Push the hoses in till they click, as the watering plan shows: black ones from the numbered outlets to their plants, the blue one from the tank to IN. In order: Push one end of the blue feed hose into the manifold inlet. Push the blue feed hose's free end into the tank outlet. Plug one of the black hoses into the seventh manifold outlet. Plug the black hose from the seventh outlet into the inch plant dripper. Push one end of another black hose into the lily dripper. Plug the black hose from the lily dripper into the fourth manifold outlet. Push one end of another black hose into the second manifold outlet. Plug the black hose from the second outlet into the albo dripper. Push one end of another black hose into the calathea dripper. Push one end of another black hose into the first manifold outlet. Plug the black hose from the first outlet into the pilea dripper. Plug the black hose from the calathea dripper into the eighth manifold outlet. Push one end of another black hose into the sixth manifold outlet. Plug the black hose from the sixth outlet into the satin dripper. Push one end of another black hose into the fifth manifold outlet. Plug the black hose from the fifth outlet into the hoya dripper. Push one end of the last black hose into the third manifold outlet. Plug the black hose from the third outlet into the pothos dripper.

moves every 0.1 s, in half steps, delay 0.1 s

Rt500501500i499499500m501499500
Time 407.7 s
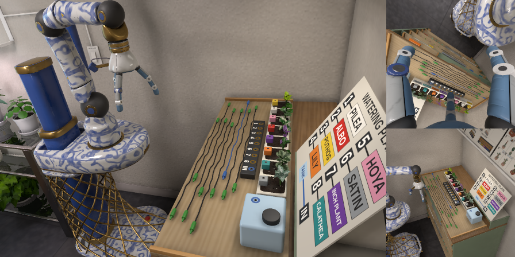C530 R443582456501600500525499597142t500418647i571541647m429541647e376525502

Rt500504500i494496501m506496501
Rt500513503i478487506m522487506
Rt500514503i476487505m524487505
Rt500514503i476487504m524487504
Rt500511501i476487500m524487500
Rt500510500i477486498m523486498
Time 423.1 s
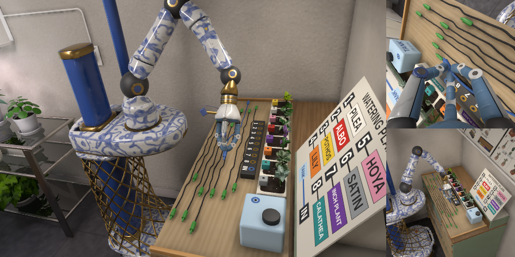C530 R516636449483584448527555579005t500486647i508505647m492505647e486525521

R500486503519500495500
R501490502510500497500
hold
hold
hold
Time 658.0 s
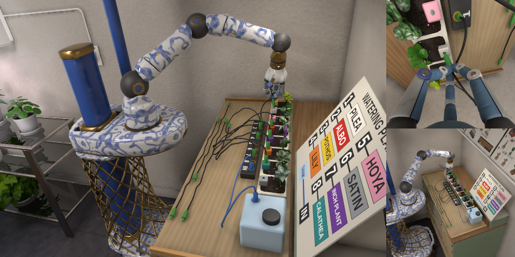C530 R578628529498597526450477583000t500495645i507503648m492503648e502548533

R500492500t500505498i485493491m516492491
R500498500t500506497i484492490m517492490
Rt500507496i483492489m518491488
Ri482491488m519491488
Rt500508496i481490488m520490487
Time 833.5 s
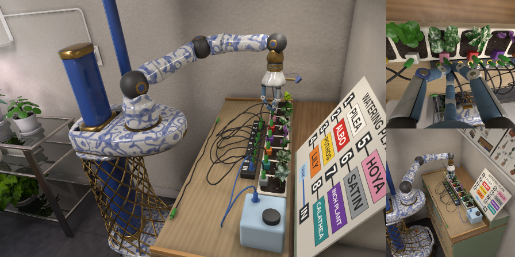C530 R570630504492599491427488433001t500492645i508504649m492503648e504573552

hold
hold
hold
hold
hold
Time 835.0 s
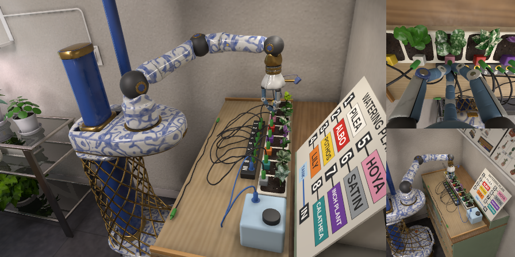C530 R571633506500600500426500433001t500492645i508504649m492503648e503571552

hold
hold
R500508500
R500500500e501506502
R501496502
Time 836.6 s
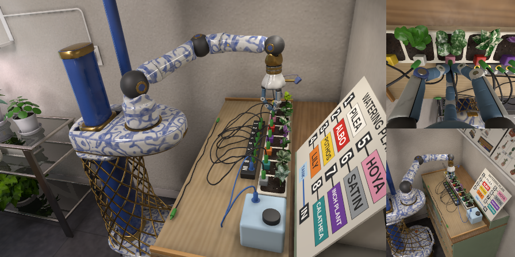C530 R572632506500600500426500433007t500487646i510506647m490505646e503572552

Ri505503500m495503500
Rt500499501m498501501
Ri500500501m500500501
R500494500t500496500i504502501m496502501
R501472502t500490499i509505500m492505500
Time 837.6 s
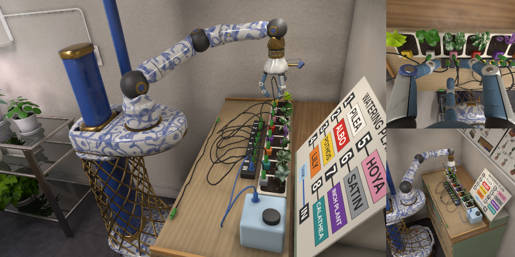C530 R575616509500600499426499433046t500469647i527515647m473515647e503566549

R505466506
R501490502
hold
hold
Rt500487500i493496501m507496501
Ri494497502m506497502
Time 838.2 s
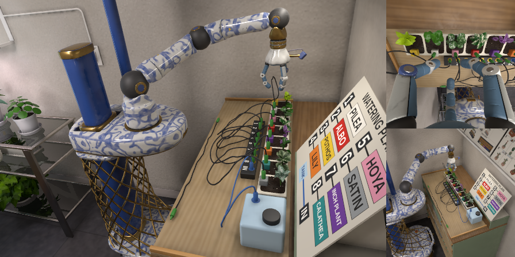C530 R576609510500600499426500432047t500468647i527516647m473516647e503562546

Ri494497501m506497501
Ri492495500m508495500
Ri491495498m509495498
hold
hold
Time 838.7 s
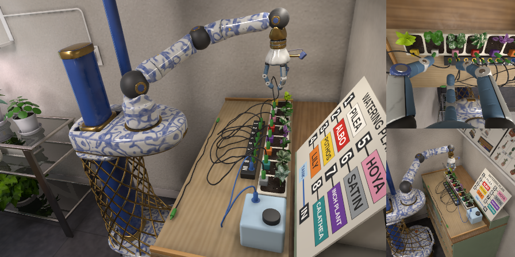C530 R576609510500600500426500432038t500455647i516509647m484509648e503562547

hold
hold
B496500500
B484500500
B469500500
B461500500
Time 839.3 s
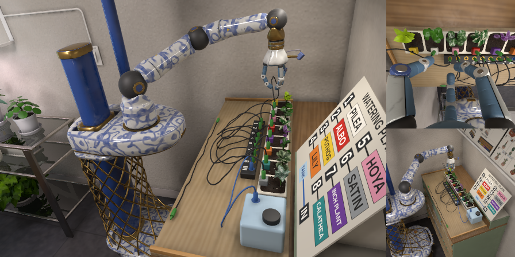C530 R572610511500600500426500433034t500455647i514508646m486508647e501562547

B464500500
B476500500
hold
hold
hold
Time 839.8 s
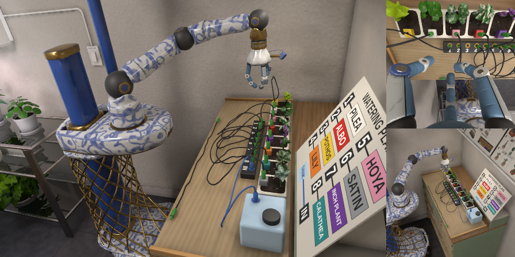C530 R560609515500600499426500432034t500455647i513508646m486508647e487562552

hold
R476498509500496500500
R454500520500490500500
R432498534498484501500
R414498540498482501500e434488574
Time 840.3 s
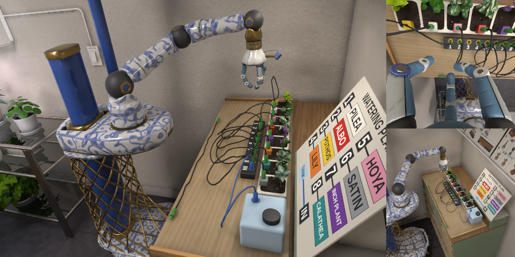C530 R553609518501600500430500429034t500455647i513508646m486508647e483561556

R399504548498478501500e417492582
R390514553500476503500e408494580
R401548546498478504500e416510570
R419584537498482504500e432530559
R435606531498486504500e447544549
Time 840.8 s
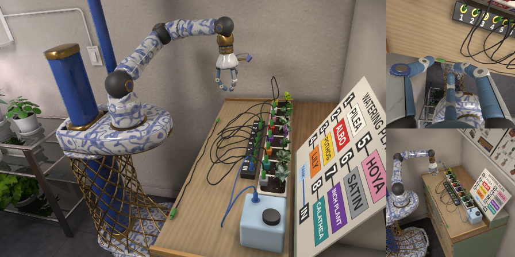C530 R528617530501600499444500417034t500455647i513508646m487508647e462559576

R446610526500488503500e458548540
R457600520498490501500
R463584515498492501500
R471564512498494501500
R481548508500496500500
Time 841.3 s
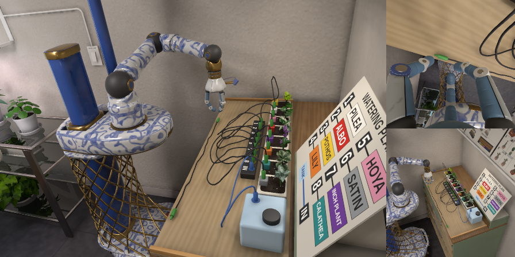C530 R515643536499600498453498412034t500455647i513508646m487508647e450570586

R490526503
R496508501500498500500e495508504
Re498504501
hold
hold
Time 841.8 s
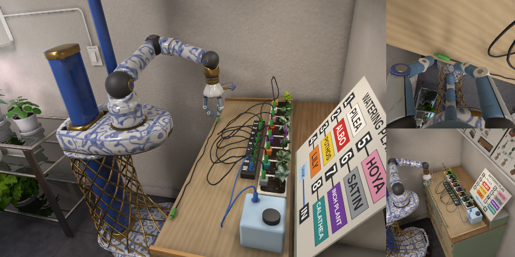C530 R513648537499600498454498411034t500455647i513508646m487508647e448573588

hold
R503514497500490500500
R505528496501480502500
R505532496501480502500e514520498
R502530496500484500500e508520501
R500526497
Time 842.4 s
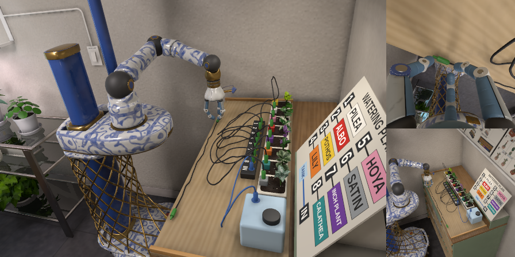C530 R514653536499600499464498407034t500455647i513508646m487508647e450575587

R502518499
R500510500500500500500
hold
hold
hold
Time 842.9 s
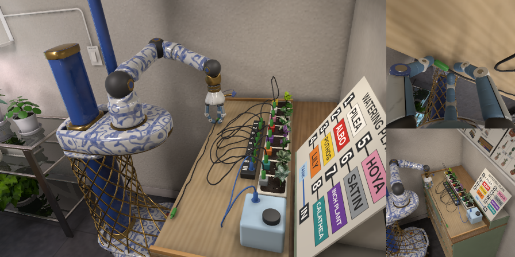C530 R514657536499600498467498405035t500455647i513508646m487508647e451577587

hold
Ri496497500m504498500
hold
Rm504498500
Ri497498500m503498500
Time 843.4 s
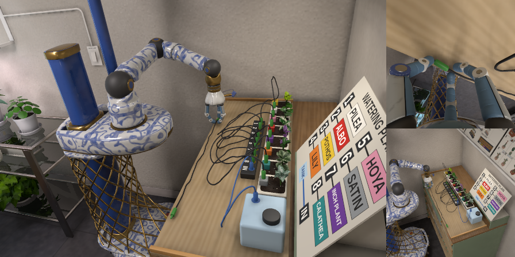C530 R514657536499600498467498406031t500455647i511506647m489507647e451577587

hold
hold
hold
hold
hold
R499496496515500496500
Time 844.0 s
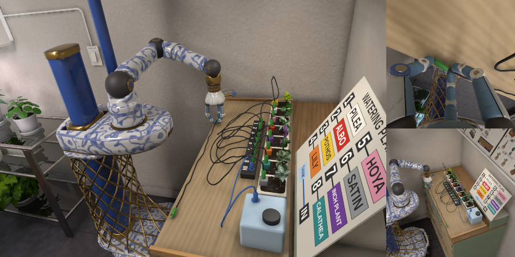C530 R514657536499600498467498406028t500455647i509505647m491506647e451577587

R498494494529500491500
R498494491535500489500e538460471
R497494490537500488500e544470468
R495494491537500488500
R495494491537500488500
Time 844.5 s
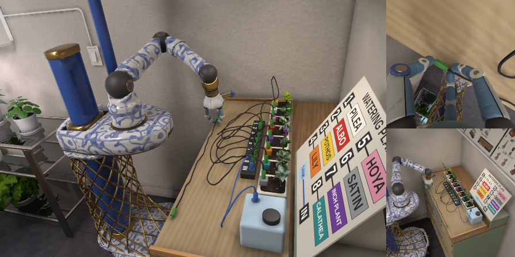C530 R514655535508596525468526409028t500455647i509505647m491505647e459570582

R496494493537500488500
R496492493538498489500e560482444
R496492493538498489500e564492439
R495494491538500489500
R495494491538500489500e562488425
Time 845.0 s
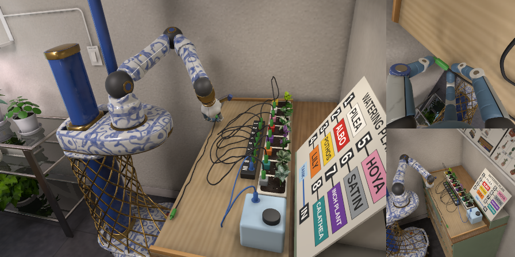C530 R513653534519581556474559423028t500455647i509505647m491505647e473564569

R496494493535500489500e556482420
R499496496520500493500e533488446
hold
R498500501501498502500
hold
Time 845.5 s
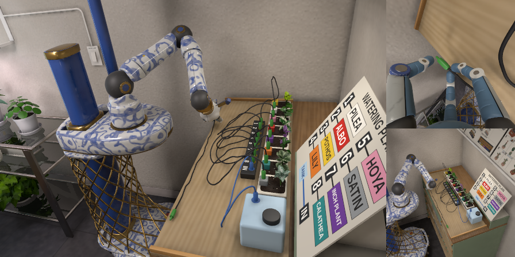C530 R513651533524567570478574437028t500455647i509505647m491505647e484561555

hold
hold
hold
hold
hold
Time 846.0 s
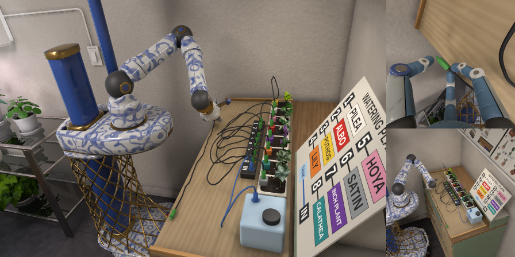C530 R513651533523567570478574437028t500455647i509505647m491505647e485561554

Rt500509501i498499500m502499500
Rt500504503
Rt500504502
Rt500504502m502499499
Rt500505502
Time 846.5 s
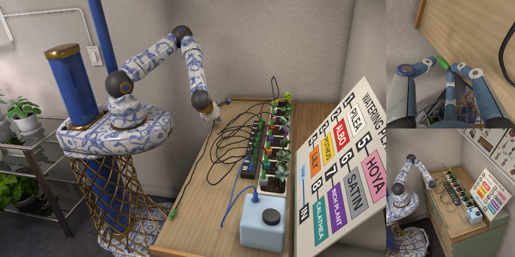C530 R513651533523567570478574437024t500460649i509504648m491505648e484561554

Rt500506502i498500499
Rt500507501
Rt500510499
Rt500511498
Rt500511498
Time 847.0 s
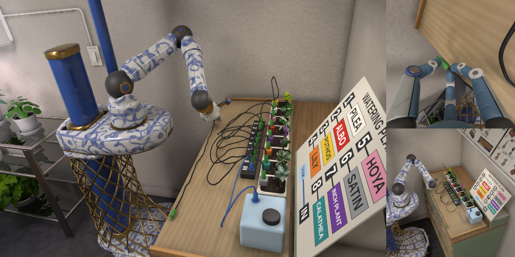C530 R513651533523567570478574437016t500471650i509504647m491505647e484561554

Rt500509498
Rt500509498
R500498500t500507498i496499499m504498499
R500488500t500509498i494497499m506497499e495478491
R500476500t500508499e489454481
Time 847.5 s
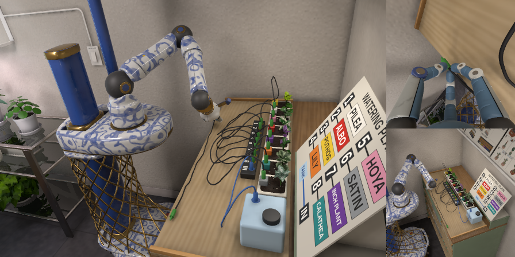C530 R513651533523567570478574437007t500485647i508504647m491504648e484561554

R500462500497502500500i493497499m507497499
R499456498494502502500t500501500i495499498m505499498
R499460498488500505500t500507496i486494492m514493492
R500470497481498505500t500508496i484493491m516492491
R500476497475500508500t500509496i484493491m517492491
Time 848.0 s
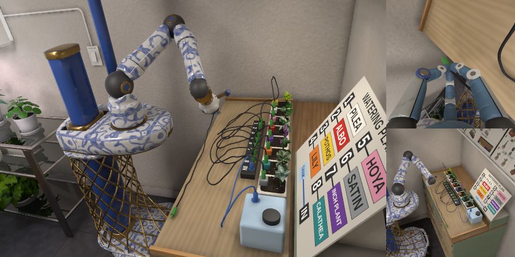C530 R513641533522572566476569432001t500491646i508502648m492503649e478549554

R500476497474500509500t500506497i487495493m513495493
R500474497475500508500t500506497i487495493m514494492e451490541
R500476497476500509500t500507496i486494492m515493491
R499482498480500507500t500508496i485493491m516493491
R499486498484500506500t500509496i484493491m517492490
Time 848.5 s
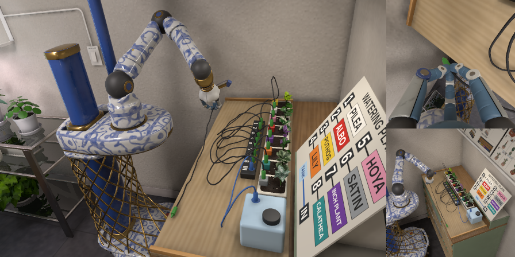C530 R512636532516586548472550418000t500492646i507502648m492503649e465545564

R500492497490500503500t500510495i483492489m519491489
Ri482492489m520491488
R500500500t500511494i481491488m521490487
Rt500512494i480490487m522489486
Rt500513493i479490486m523489485
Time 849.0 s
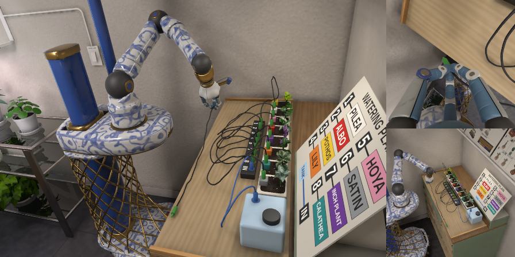C530 R512635531514589542471545415000t500492646i506502648m492503649e461545567

Rt500514492i478489485m524488484
Ri477489484m525488483
R503492497498500501500t500515491i477488483m526487482
R509472492497502503500t500516491i476488482m526487481
R517452489495504504500t500516490i475487481m527486480
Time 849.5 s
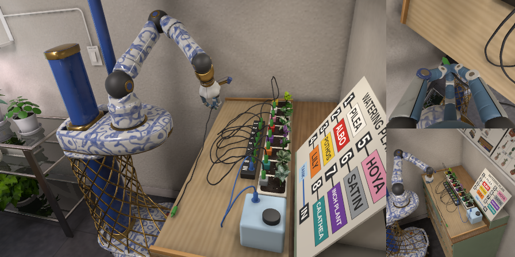C530 R513633531514590542470544415000t500492646i505502648m492503649e461544567

R523434484492506506500m527486481e490488498
R530418480491508508500m528486480e493488495
R535404476489510509500t500517490i474486480m529485479e498486488
R544406468486512512500t500518489i474486479m529485478e513492481
R561426454480516514500i473486478m530485477e542510475
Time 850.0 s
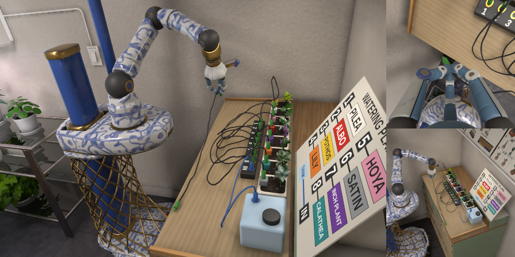C530 R520613525510594533462534414000t500492646i505502648m492503649e459541565

R580454443476520518500t500519488i472485477m531484476e568530469
R590480436471524519500t500520488i471485476m532483475e585548461
R594500432469524518500t500520487e588560455
R594516432467524514500e587566448
R590536436469524513500e579570445
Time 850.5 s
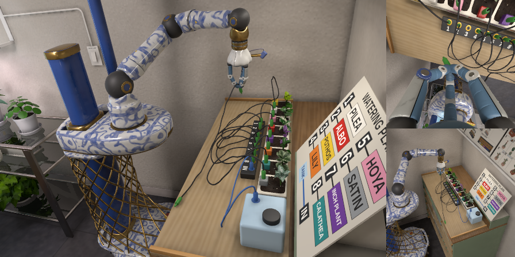C530 R541605508497600508442505418000t500492646i505502648m492503649e476549556

R577564446472520510500e567574449
R562582453477516506500e552576459
R548596460480514504500
R528594471486510502500
R503586485492506499500
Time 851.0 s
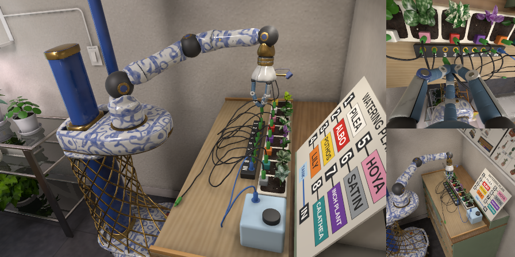C530 R558624495487598487430482431000t500492646i504502648m492503649e493569544

R482570494m532483474
R474552501e491524533
R480534501e492518525
R490516501e497512513
Rt500516490i476487480m528485479e498502504
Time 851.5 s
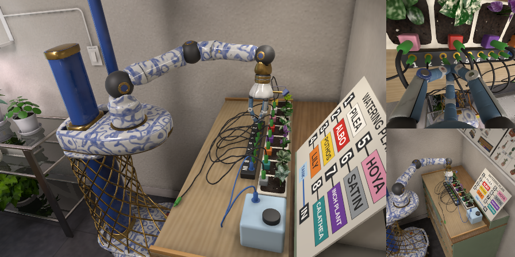C530 R554638494488598485429480432000t500492646i504502648m492503649e493577549

Rt500512493i480489486m523488485
Rt500511494i482490487m522489486
Rt500512493i481490486m523488485
Rt500513493i479489485m524488484
Rt500514492i478489484m525487483
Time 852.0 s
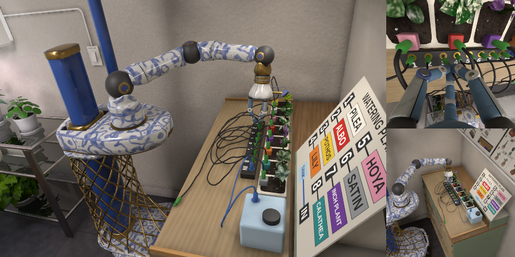C530 R554638494488598484429480432000t500492646i505502648m492503649e493577549

Rt500515492i477488483m526487482
Rt500516491i476488482m527486481
Rt500517490i476487481m528485479
R499502498i475486480
R502508499t500518489i474486479m530484477
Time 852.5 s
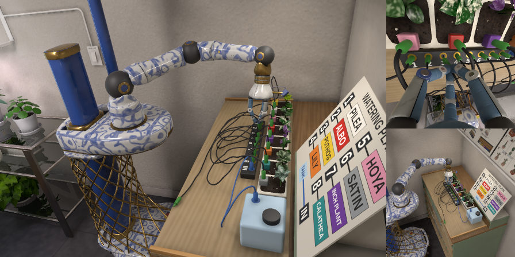C530 R554638494488598485429480432000t500492646i505502648m492503649e493577549

R502512499t500519488i473485477m530484476
R499512498i472485477m531483475
R494510499t500520487i472485475m532483474
R494508499
R496508501t500520488i472485476m531483475
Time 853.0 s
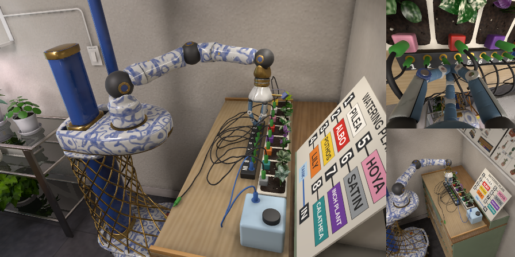C530 R554641494488598485429480432000t500492646i504502648m492503649e493578549

R497506500t500516491i477487482m527486481
R498504501t500512494i482490487m522489486
R500504500t500507496i487493491m517492490
Rt500505498i490495494m513494493
hold
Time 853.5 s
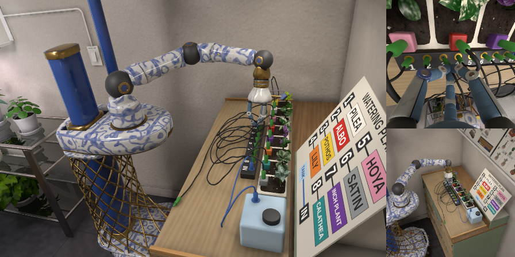C530 R553642494488598484429480432000t500492646i505502648m492504649e493578550

hold
hold
hold
hold
R501504502510500494500
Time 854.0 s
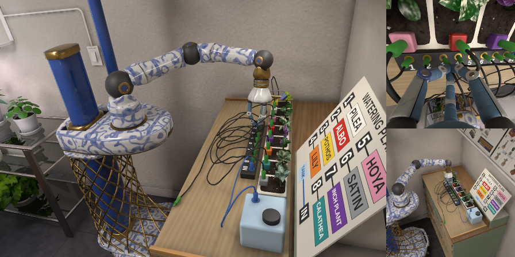C530 R553642494488598484429480432000t500492646i505502648m492504649e493578550

R505506503518500487500
R508506504521500485500
R508508504520500483500t500505497i488494493m515493492e499486496
R504514502512500490500t500506497i487493492m516492491
R501516502505500496500t500507496i486493491m518491490
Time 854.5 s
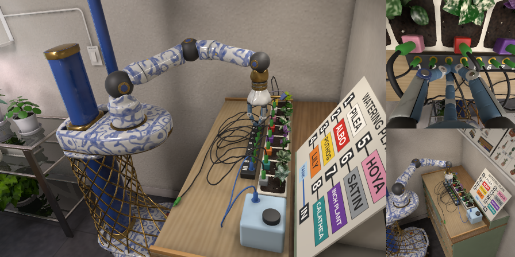C530 R555643495499600499428499431000t500492646i506502648m491503649e492574549

R501520502t500508496i485492490m519491489
R501524502i486493491m518491490
R501526502t500505498i489495494m514494493
R503526500
hold
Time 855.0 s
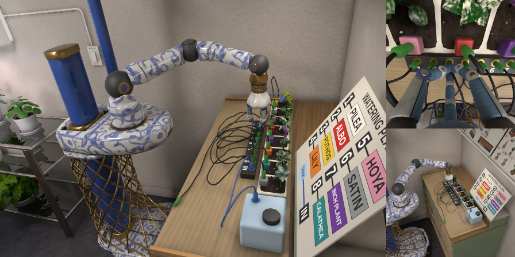C530 R555645495500600500428500431000t500493646i505502648m491504649e493575549

hold
hold
R503520503
hold
hold
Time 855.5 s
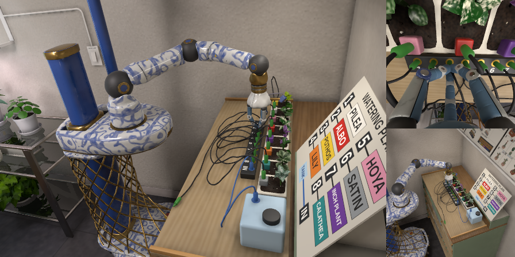C530 R555645495500600500428500431000t500493646i505502648m491504649e493575549

R504510502
R503502500
R501496502
R501492502i489495494
Ri488494493m515493492
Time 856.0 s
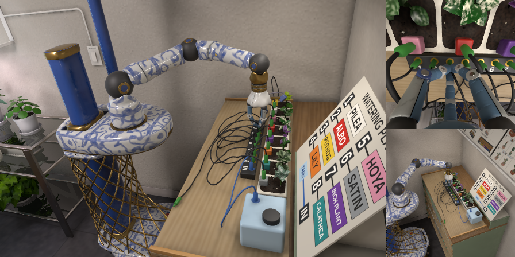C530 R555644495500600500428500431000t500493646i506502648m491504649e492574549

Rt500506497i487494492m516492491
Rt500507496i486493491m517491490
Rt500508496i485492490m518491489
Rm519491489
Rt500504497i490496493m513494492
